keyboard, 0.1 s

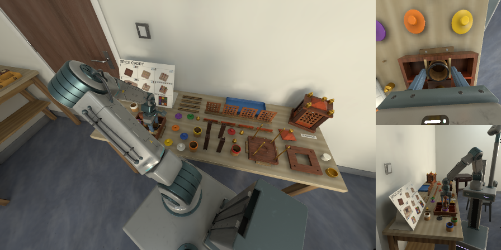R -212 686 530, 0 100 0, -23 0 -97, 63. Base. Head -55 52. Camera 743, 0 79 62, 100 0 0

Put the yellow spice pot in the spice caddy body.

> d6 r11 s1
